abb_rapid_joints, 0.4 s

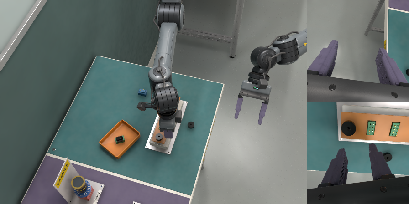R joints 41 -3 1 56 -21 -98 -73, 645 -198 104, 0 0 -100, -100 -8 0, 40. L joints 32 29 -56 102 -12 -62 -115, 592 71 150, 74 -13 -66, -17 -99 0, 68. Torso joints 548. Base. Camera 1259 -64 1302, -51 -15 -85, -15 98 -8
T_ROB_R: MoveAbsJ [41.4,-2.7,1.1,55.8,-20.6,-97.5,-73.0], vmax, fine, tool0;
T_ROB_R: g_MoveTo 39.7;
T_ROB_L: MoveAbsJ [32.3,28.7,-55.7,101.8,-12.0,-62.3,-114.9], vmax, fine, tool0;
T_ROB_L: g_MoveTo 68.5;
Set_torso [548.2];
Set_base [0.0,0.0,0.0];

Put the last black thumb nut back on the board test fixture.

T_ROB_R: MoveAbsJ [36.0,-6.2,4.8,62.5,-44.2,-101.0,-97.7], vmax, fine, tool0;
Set_base [0.0,-0.1,0.0];
